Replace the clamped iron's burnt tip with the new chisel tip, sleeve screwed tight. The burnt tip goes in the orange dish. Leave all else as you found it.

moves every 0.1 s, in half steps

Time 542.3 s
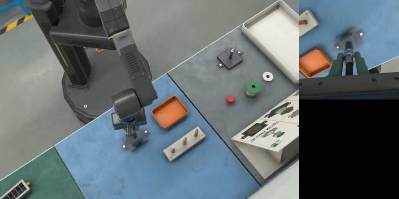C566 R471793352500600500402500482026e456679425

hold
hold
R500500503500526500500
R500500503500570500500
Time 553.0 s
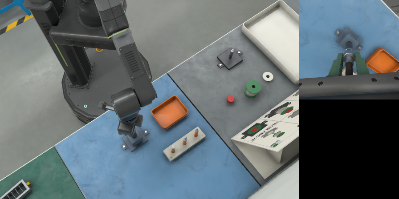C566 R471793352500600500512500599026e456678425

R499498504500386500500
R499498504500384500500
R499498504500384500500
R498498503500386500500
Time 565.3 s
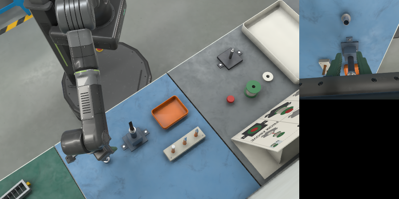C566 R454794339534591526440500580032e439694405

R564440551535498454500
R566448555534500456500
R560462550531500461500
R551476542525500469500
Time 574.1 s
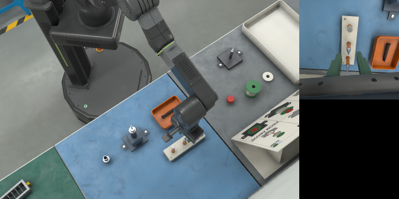C566 R519800347500600500431500572032e482699420

R500560500
R499560502
R498546503
R499524502
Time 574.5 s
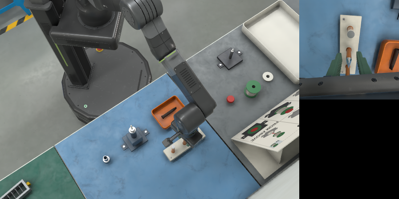C566 R519812346500600501431500572032e484705417

R499506502
hold
hold
R499498502500500500468
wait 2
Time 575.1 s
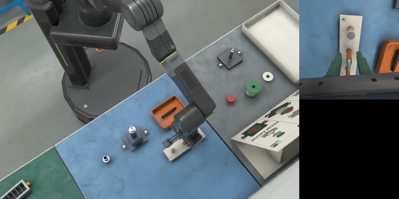C566 R519814346500600500431500572032e484705417

hold
hold
hold
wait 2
R499490502
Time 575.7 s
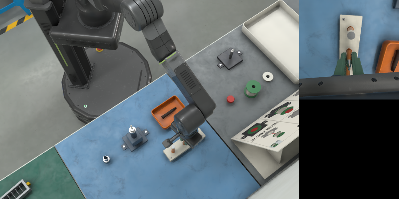C566 R519814346500600500431500572011e484705417

R499480502
R499466502
R498454503
R492444504500496500500
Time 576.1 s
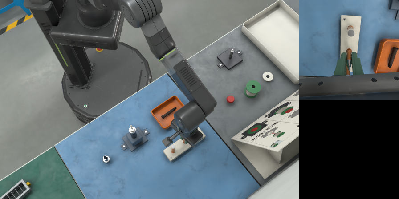C566 R519807346500600500431500572011e483702418

R482436504500494500500
R462424505500490500500
R444418506500488500500
R429420510500488500500
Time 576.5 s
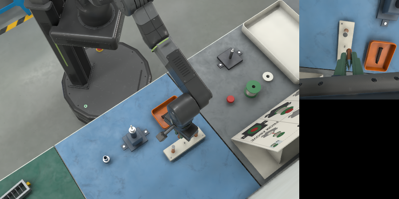C566 R512792347500600500426500567011e477692422

R421428510500486500500
R416434511502486501500
R410440512502488501500
R405448513499488502500
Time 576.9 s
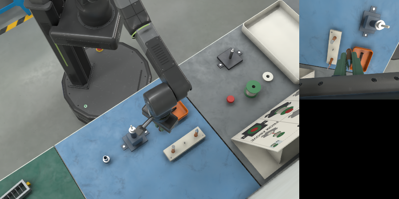C566 R494778349500600501420500560011e465680428

R403456512499486502500
R407470512500486500500
R417486512500488500500
R443500508500488500500
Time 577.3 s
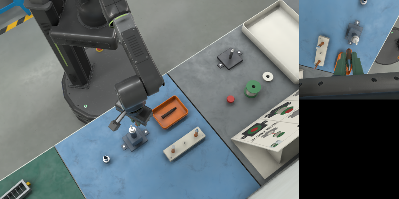C566 R475772352500600500414500552011e454672432

R469510505502488501500
R489512502500488503500
R496512502499490502500
hold
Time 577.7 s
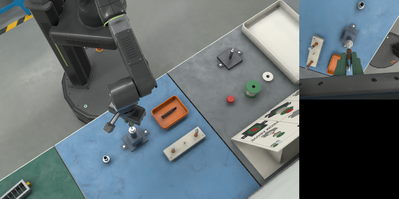C566 R471775352499600500410499544011e453672432

hold
R499498502
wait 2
R500504503
R500508503
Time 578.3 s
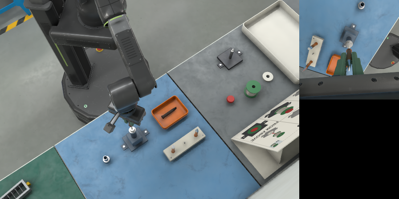C566 R471775352499600500410499544011e453672432

R499510502
R499510502
R499512502
R500510503
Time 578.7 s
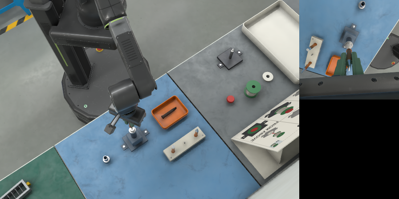C566 R471778352500600500410500544011e454673431

R500506503
hold
hold
hold
R499512502
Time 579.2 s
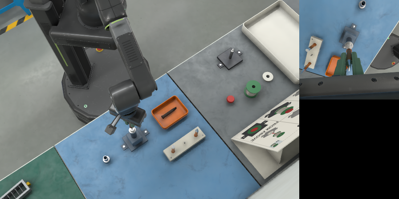C566 R471779352499600500410499544011e454674430

R499526502
R498530503
R498522503
R499514502
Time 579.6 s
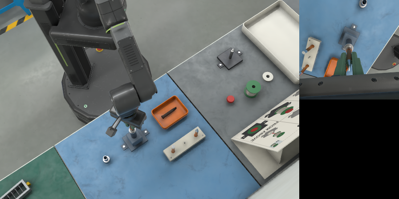C566 R471785352500600500410499544011e455675428

R499508502500500500519
hold
R500500503
hold
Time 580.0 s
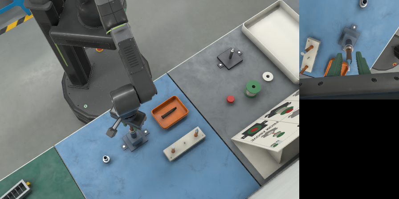C566 R471786352499600500410499544030e455676428

hold
R499498502
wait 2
R499482502
R499464502
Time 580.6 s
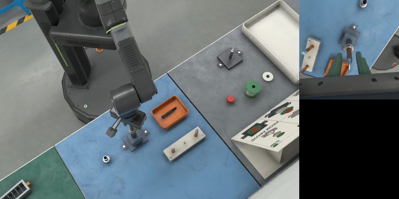C566 R471784352499600500410499544030e455676428

R499442502
R499432502500500500514
R496442499500496500500
R489462495500492500500
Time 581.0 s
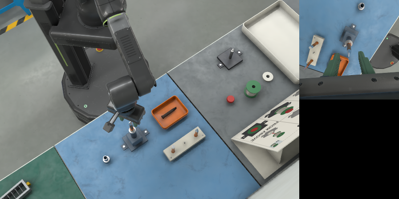C566 R470772352499600500409500542044e453672432

R476482482500488500500
R459496471500486500500
R440522457500484500500
R430544447500484500500
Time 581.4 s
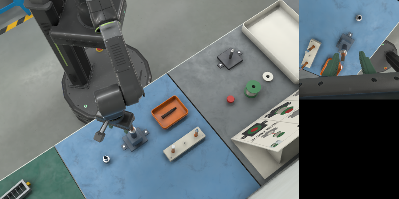C566 R460773344500600500405500532044e449674428

R430568447500484500500
R438578453500484500500
R448588463498486499500
R458594470498486499500
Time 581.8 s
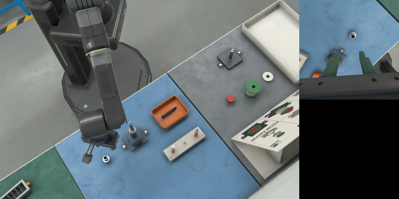C566 R448791334500600501402500521044e445684415

R471592479499484502500
R481582486499484502500
R491562496498488499500
R496544499498490499500
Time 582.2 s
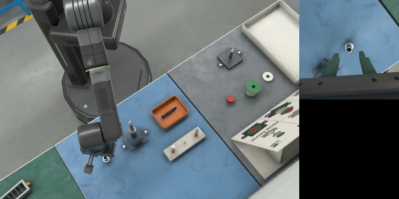C566 R444807331500600501401500511044e445693407

R499522502
hold
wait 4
R502498501
hold
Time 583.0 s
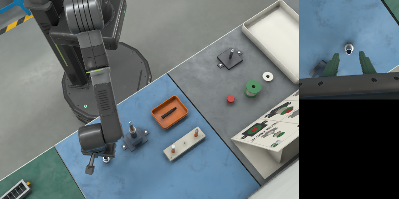C566 R444809331500600500400500509044e445695406

hold
hold
R500520503
R500542503
R500556500
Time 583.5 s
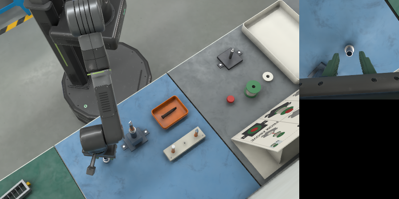C566 R444814331500600500400500509044e445697404

R499554502
R499544502
R500526503
R500510503
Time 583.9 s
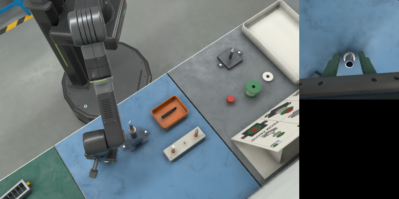C566 R444823331500600500400500509044e446703400

R500502503
hold
R499498502500500500469
R499498502
hold
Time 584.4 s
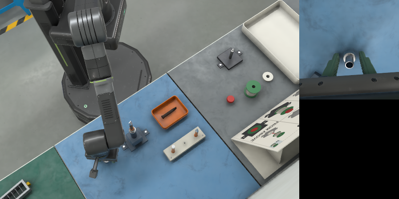C566 R444824331500600500400500509044e446703400

hold
hold
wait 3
R500474503500498500500
R504446505500494500500
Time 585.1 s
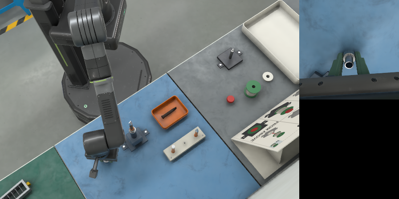C566 R444822331500600500400500508026e446702401

R510418510500492500500
R517404514500492500500
R525396520500490500500
R529398525500490500500
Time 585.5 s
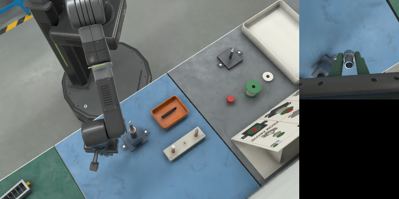C566 R448803334500600500400500502026e446690410

R533400529500490500500
R538404532500490500500
R543406536502490501500
R546410538502490501500
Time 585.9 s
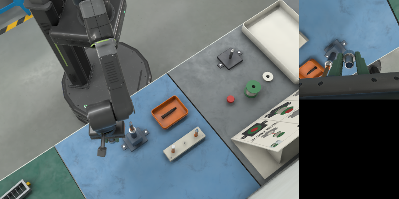C566 R456782340500600500400500494026e448679421

R551416542500490500500
R553426546501490498500
R547450541501492498500
R537476531500492500500
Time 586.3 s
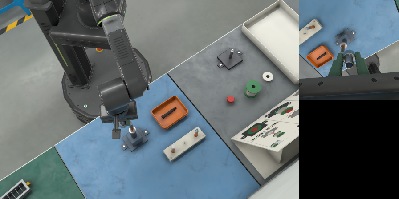C566 R467767349500600500401500488026e450671432

R524500522500490500500
R515512513500490500500
R509520509500492500500
R504522505500494500500
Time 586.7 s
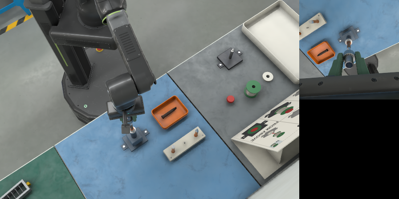C566 R471769352500600500402500481026e452671434

R500514503
hold
hold
R498506503
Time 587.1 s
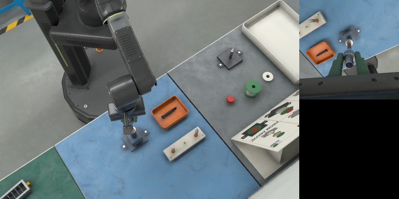C566 R471771352500600500402500479026e453671433

R498516503
R499520502
R499518502
R499516502
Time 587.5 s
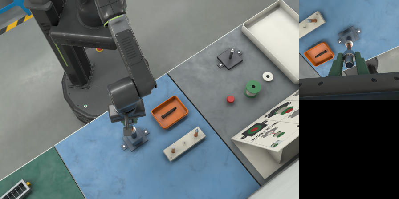C566 R471775352500600500402500479026e453672432

R499512502
R499510502
R499508502
hold
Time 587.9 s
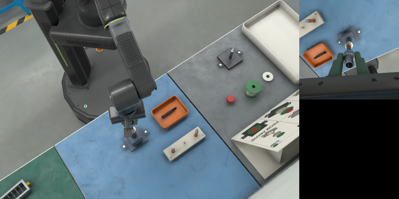C566 R471778352500600500402500479026e454673431

hold
R499498504
hold
R500502503
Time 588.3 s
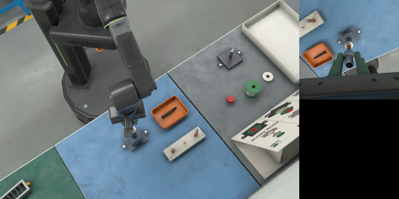C566 R471778352500600500402500480026e454673431

R499524502
R499546502
R499554502
R500550503
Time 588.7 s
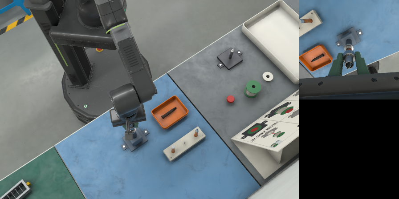C566 R471787352500600500402500479026e455676427

R500536503
R499522502
R499512502
R499506502500508500500
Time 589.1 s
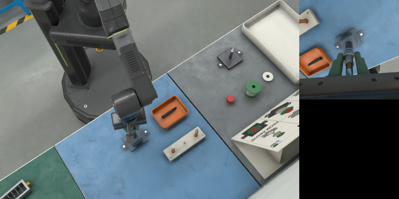C566 R471793352500600500402500479026e456679425

R499502502500546500500
R499502502500588500500
R499502502500608500500
R499502502500614500500
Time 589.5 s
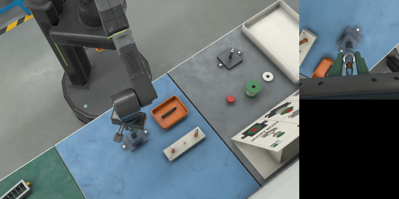C566 R471793352500600500402500522026e456679425

R499502502500614500500
R499502502500614500500
R499502502500614500500
R499502502500614500500
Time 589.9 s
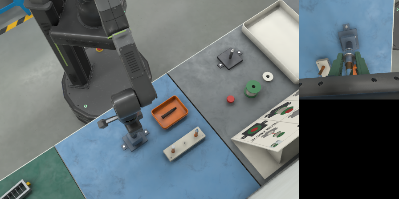C566 R471793352500600500460500592026e456679425

R499502502500614500500
R499502502500614500500
R499502502500614500500
R499502502500614500500
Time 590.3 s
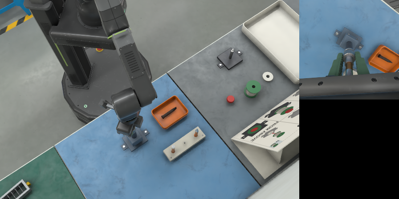C566 R471793352500600500542500591026e456679425

R499502502500614500500
R499502502500614500500
R499502502500614500500
R499502502500614500500
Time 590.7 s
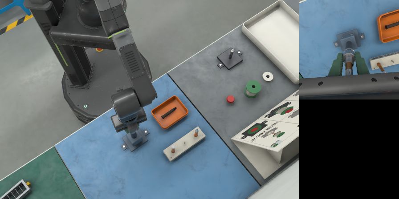C566 R471793352500600500595500530026e456679425

R499502502500614500500
R499502502500614500500
R499502502500614500500
R499502502500614500500
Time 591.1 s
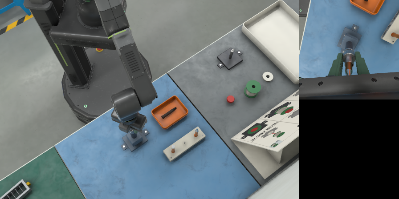C566 R471793352500600500586500449026e456679425

R499502502500614500500
R499502502500614500500
R499502502500614500500
R499502502500614500500
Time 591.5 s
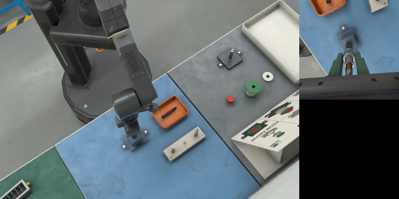C566 R471793352500600500520500402026e456679425

R499502502500614500500
R499502502500614500500
R499502502500614500500
R499502502500606500510
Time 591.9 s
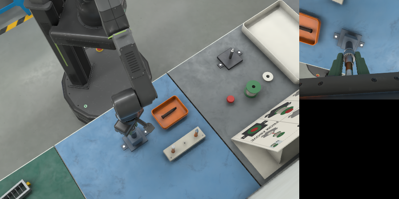C566 R471793352500600500441500420026e456679425

R499502502500568500509
R499502502500526500500
hold
hold
